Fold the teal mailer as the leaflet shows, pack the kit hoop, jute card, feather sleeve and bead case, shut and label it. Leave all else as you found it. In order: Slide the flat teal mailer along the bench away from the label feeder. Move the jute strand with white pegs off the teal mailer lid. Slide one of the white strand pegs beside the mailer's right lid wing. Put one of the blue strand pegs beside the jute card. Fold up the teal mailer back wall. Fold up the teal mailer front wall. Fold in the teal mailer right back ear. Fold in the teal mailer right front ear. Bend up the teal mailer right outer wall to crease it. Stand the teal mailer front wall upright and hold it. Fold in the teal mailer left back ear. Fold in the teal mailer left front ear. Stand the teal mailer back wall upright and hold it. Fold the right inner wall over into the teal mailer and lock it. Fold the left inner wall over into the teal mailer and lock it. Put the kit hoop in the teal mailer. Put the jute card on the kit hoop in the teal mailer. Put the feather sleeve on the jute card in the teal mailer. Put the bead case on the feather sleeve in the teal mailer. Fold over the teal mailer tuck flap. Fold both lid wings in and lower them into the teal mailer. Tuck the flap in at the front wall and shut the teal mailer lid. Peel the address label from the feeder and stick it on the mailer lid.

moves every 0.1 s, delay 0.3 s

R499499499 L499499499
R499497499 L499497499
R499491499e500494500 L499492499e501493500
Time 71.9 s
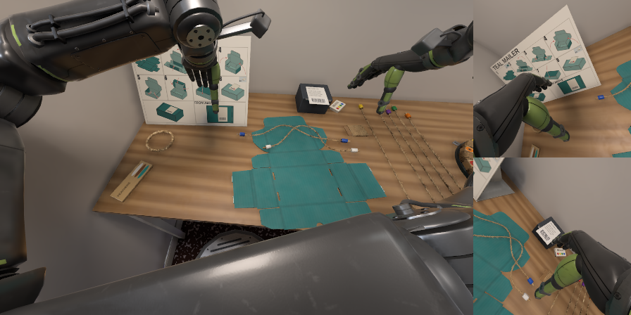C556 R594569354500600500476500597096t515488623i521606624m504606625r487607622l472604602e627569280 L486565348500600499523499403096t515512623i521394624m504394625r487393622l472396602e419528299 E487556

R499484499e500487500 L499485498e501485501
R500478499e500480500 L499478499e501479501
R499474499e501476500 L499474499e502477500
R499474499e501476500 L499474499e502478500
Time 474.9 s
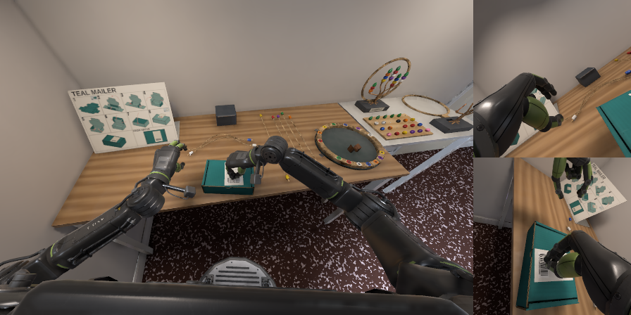C550 R501628340492600503408491539000t515544624i524551625m506550625r490543556l478542551e589600291 L451613348502574567498567426042t515481624i523425625m506425625r490460566l478461560e389603250 E502550

R542479500502517502500i499514499m500514500r500500502
R541479500502517502500r500500502l500499502
R541479500501518502500r500500502l500500502
R539481499501517502500r500500502
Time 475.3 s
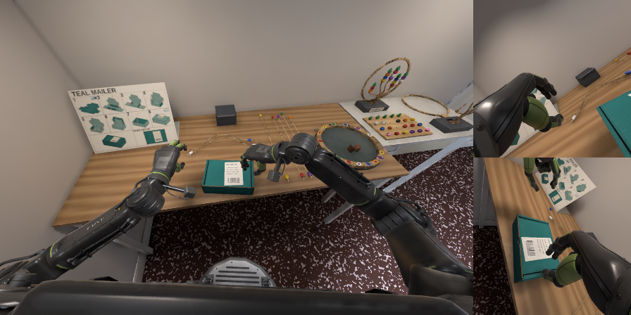C550 R520617341489599509423486562037t515521624i524572626m506573626r490541562l479539558e604597283 L451613348502574567498567426042t515481624i523425625m506425625r490460566l478461560e389602251 E502550

R525488499501510501500
Rr500499501
R500499500r500499501
hold
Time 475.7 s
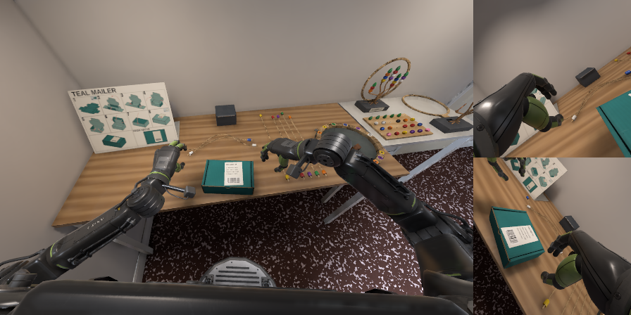C550 R535610341489598513438483577041t515519624i523575625m506575625r490541565l479539560e613594276 L451613348502574567498567426042t515481624i523425625m506425625r490460566l478461560e389602251 E502550

hold
hold
hold
hold
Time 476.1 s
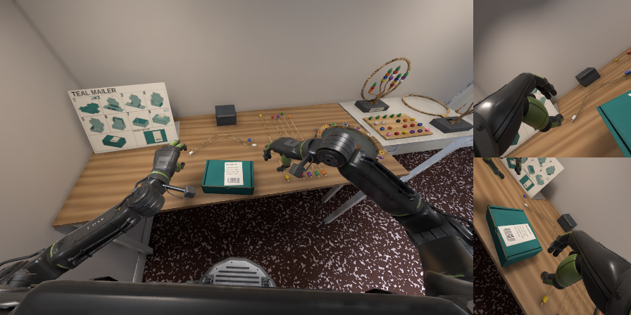C550 R535610341489599513439483577041t515519624i523575625m506575625r490540566l479539560e614593275 L451613348502574567498567426042t515481624i523425625m506425625r490460566l478461560e389603251 E502550

hold
hold
hold
hold
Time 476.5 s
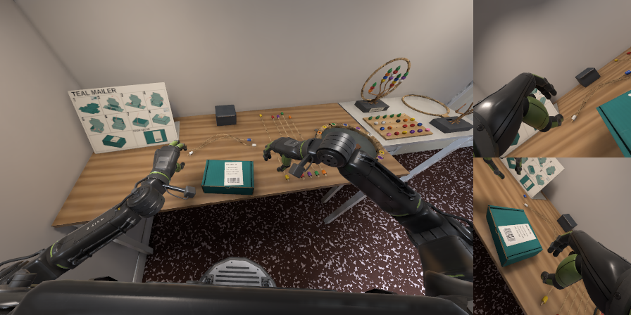C550 R535610341489599513439483577041t515519624i523575625m506575625r490540566l479539560e614593275 L451613348502574567498567426042t515481624i523425625m506425625r490460566l478461560e389603251 E502550

hold
hold
hold
hold
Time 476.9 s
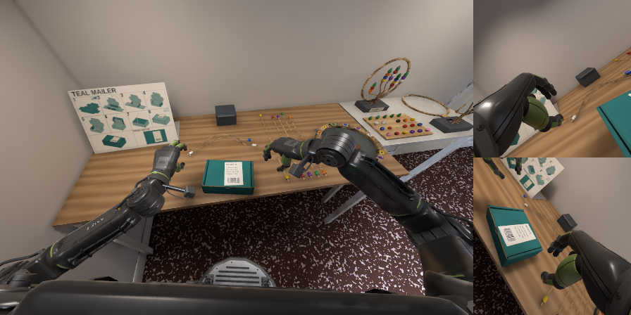C550 R535610341489599513439483577041t515519624i523575625m506575625r490540566l479539560e614593275 L451613348502574567498567426042t515481624i523425625m506425625r490460566l478461560e389603251 E502550

done
